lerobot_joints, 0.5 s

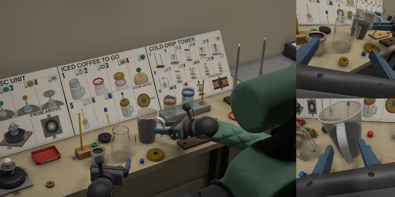R joints 34 45 -44 113 -156 36 33, 843 -162 886, 83 47 -31, 50 -87 0, 52. L joints 13 34 -27 121 -146 27 5, 743 103 885, 77 -63 -8, -63 -77 0, 103. Torso joints 632. Base. Camera -573 736 1979, 75 -44 -50, -51 -86 1
{"right_j1.pos": 33.9, "right_j2.pos": 45.1, "right_j3.pos": -44.2, "right_j4.pos": 113.1, "right_j5.pos": -156.0, "right_j6.pos": 35.6, "right_j7.pos": 32.6, "right_grip.pos": 47, "left_j1.pos": 13.4, "left_j2.pos": 34.1, "left_j3.pos": -27.4, "left_j4.pos": 121.2, "left_j5.pos": -145.8, "left_j6.pos": 26.7, "left_j7.pos": 4.7, "left_grip.pos": 94, "t1.pos": 631.9, "forward.pos": 0.0, "left.pos": 0.0, "turn_left.pos": 0.0}

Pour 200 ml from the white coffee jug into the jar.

{"right_j1.pos": 33.8, "right_j2.pos": 45.2, "right_j3.pos": -44.1, "right_j4.pos": 113.0, "right_j5.pos": -155.9, "right_j6.pos": 35.4, "right_j7.pos": 32.5, "right_grip.pos": 47, "left_j1.pos": 13.4, "left_j2.pos": 34.1, "left_j3.pos": -27.4, "left_j4.pos": 121.2, "left_j5.pos": -145.8, "left_j6.pos": 26.7, "left_j7.pos": 4.7, "left_grip.pos": 94, "t1.pos": 631.9, "forward.pos": 0.0, "left.pos": 0.0, "turn_left.pos": 0.0}
